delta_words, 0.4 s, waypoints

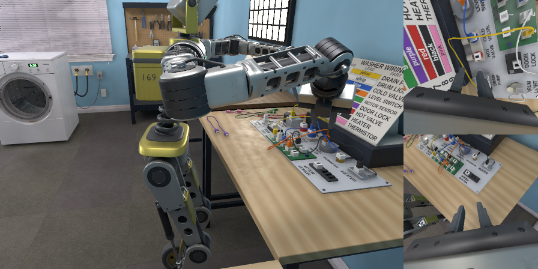R 305 241 660, 27 81 51, 88 0 -47, 28. L 463 341 1251, 35 93 -13, -87 38 33, 28. Base. Camera 515, 0 39 92, 100 0 0

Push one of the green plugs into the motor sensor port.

R right 0 tipaway 0 L left 40 down 5 away 152 tipaway 21 cw 15 tipright 10 B500500500
